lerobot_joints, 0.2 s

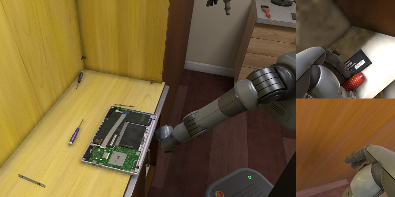R joints 106 44 -56 84 -105 100 -120, 533 33 1159, 0 0 -100, 100 0 0, 96, tips 17 -13 122, 29 106 124, 6 107 125, -18 107 121. L joints 26 34 -82 37 -20 -37 139, 546 409 427, 17 16 -97, -77 -60 -23, 27, tips 17 -25 124, 26 -69 125, 6 -68 125, -14 -65 121. Torso joints 543. Camera -317 909 1582, 66 -41 -63, -50 -87 4
{"right_j1.pos": 105.6, "right_j2.pos": 43.8, "right_j3.pos": -55.5, "right_j4.pos": 83.8, "right_j5.pos": -104.6, "right_j6.pos": 99.7, "right_j7.pos": -120.4, "right_grip.pos": 100, "right_thumb_x.pos": 16.8, "right_thumb_y.pos": -12.7, "right_thumb_z.pos": 121.9, "right_index_x.pos": 29.1, "right_index_y.pos": 105.9, "right_index_z.pos": 123.5, "right_middle_x.pos": 5.6, "right_middle_y.pos": 107.0, "right_middle_z.pos": 124.6, "right_ring_x.pos": -18.0, "right_ring_y.pos": 106.8, "right_ring_z.pos": 121.1, "left_j1.pos": 25.9, "left_j2.pos": 34.0, "left_j3.pos": -82.0, "left_j4.pos": 37.4, "left_j5.pos": -19.6, "left_j6.pos": -37.3, "left_j7.pos": 139.2, "left_grip.pos": 28, "left_thumb_x.pos": 17.2, "left_thumb_y.pos": -25.1, "left_thumb_z.pos": 123.9, "left_index_x.pos": 25.6, "left_index_y.pos": -69.3, "left_index_z.pos": 124.7, "left_middle_x.pos": 5.6, "left_middle_y.pos": -68.1, "left_middle_z.pos": 124.7, "left_ring_x.pos": -14.2, "left_ring_y.pos": -65.3, "left_ring_z.pos": 121.4, "t1.pos": 542.9}

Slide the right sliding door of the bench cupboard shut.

{"right_j1.pos": 105.6, "right_j2.pos": 43.8, "right_j3.pos": -55.5, "right_j4.pos": 83.8, "right_j5.pos": -104.6, "right_j6.pos": 99.7, "right_j7.pos": -120.3, "right_grip.pos": 100, "right_thumb_x.pos": 16.8, "right_thumb_y.pos": -12.7, "right_thumb_z.pos": 121.9, "right_index_x.pos": 29.1, "right_index_y.pos": 105.9, "right_index_z.pos": 123.5, "right_middle_x.pos": 5.6, "right_middle_y.pos": 107.0, "right_middle_z.pos": 124.6, "right_ring_x.pos": -18.0, "right_ring_y.pos": 106.8, "right_ring_z.pos": 121.1, "left_j1.pos": 24.8, "left_j2.pos": 38.3, "left_j3.pos": -81.8, "left_j4.pos": 45.9, "left_j5.pos": -20.4, "left_j6.pos": -42.4, "left_j7.pos": 135.3, "left_grip.pos": 36, "left_thumb_x.pos": 17.2, "left_thumb_y.pos": -21.1, "left_thumb_z.pos": 123.9, "left_index_x.pos": 25.6, "left_index_y.pos": -71.3, "left_index_z.pos": 124.7, "left_middle_x.pos": 5.6, "left_middle_y.pos": -71.8, "left_middle_z.pos": 124.7, "left_ring_x.pos": -15.0, "left_ring_y.pos": -72.1, "left_ring_z.pos": 121.4, "t1.pos": 542.9}
